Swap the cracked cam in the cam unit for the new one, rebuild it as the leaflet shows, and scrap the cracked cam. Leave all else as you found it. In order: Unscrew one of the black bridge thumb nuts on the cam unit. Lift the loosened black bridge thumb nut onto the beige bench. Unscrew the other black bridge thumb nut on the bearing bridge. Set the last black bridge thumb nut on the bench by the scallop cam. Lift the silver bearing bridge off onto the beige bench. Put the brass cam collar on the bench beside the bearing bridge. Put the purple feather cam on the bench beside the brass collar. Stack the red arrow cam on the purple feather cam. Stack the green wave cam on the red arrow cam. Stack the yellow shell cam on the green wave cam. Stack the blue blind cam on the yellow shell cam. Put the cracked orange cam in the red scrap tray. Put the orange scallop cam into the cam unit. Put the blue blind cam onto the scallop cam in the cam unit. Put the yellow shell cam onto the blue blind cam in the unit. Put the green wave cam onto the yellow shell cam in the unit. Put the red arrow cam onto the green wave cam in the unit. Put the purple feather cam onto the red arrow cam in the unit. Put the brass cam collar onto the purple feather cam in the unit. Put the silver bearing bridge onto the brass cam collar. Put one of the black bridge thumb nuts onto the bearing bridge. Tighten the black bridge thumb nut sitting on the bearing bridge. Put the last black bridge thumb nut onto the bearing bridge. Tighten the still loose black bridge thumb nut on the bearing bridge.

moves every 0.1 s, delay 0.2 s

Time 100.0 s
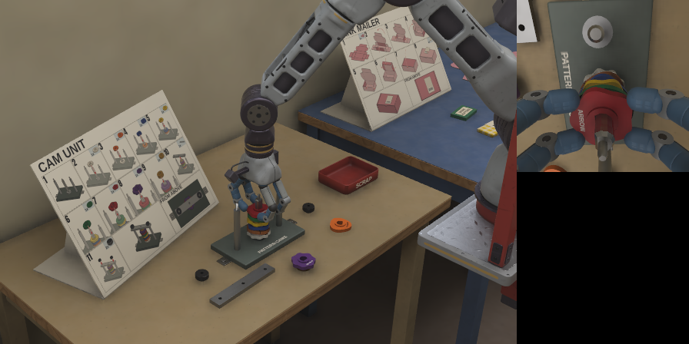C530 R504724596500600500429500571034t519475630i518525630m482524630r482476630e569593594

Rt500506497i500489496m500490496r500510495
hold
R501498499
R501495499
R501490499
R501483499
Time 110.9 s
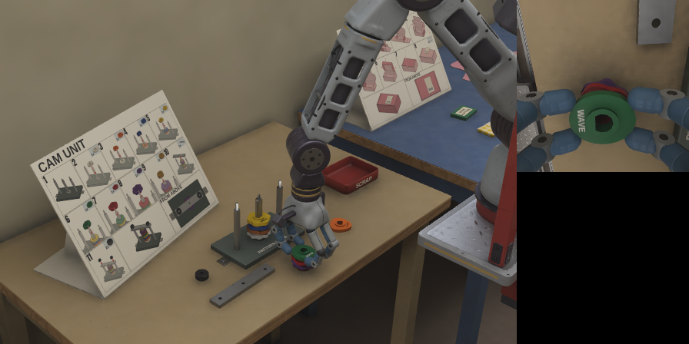C530 R528736573500600500428500570042t518471630i518529631m482527630r482472630e572590581

Rm500501500
Rt500499500i500502500m500503500r500498500
hold
hold
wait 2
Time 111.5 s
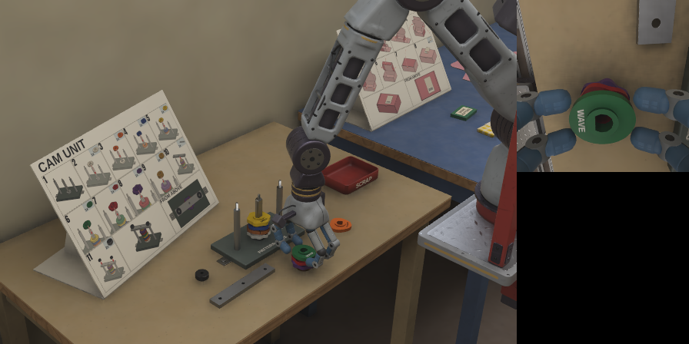C530 R528736573500600500428500570048t518468630i518532630m482532630r482468630e572590581

R500492500
R499483501
R495474506
R488471511
R481470518
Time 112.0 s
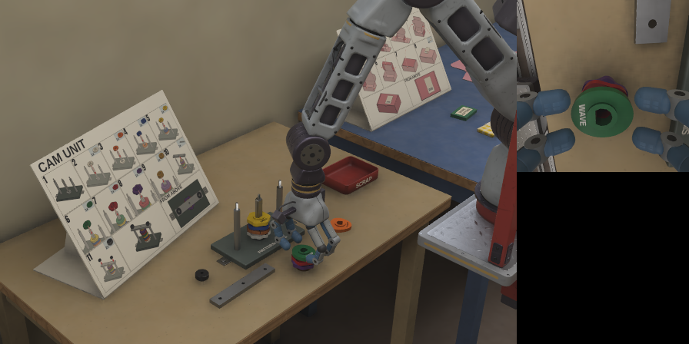C530 R527730574500600500428500570048t518468630i518532630m482532630r482468630e576587582

R476472523
R473474527
R472476528
R471480529
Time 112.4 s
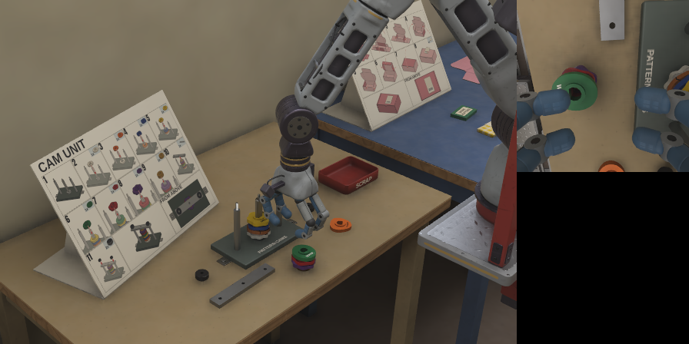C530 R519719581500600500429500570048t518468630i518532630m482532630r482468630e579584588

R471484528
R476492524
R483503517
R491518509
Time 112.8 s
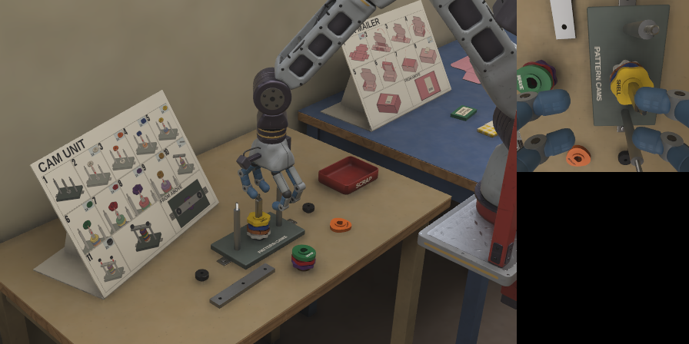C530 R507711593500600500429501570048t518468630i518532630m482532630r482468630e577586593

R496530503
R500536500
R501535500
R501526500
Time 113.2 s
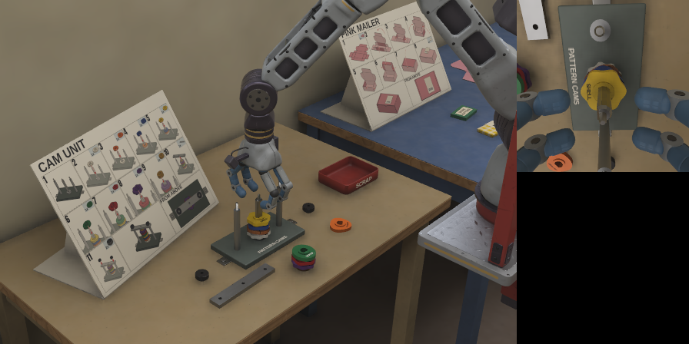C530 R504720596501600500428501570048t518468630i518532630m482532630r482468630e570591594

R500517500
R500508499
hold
hold
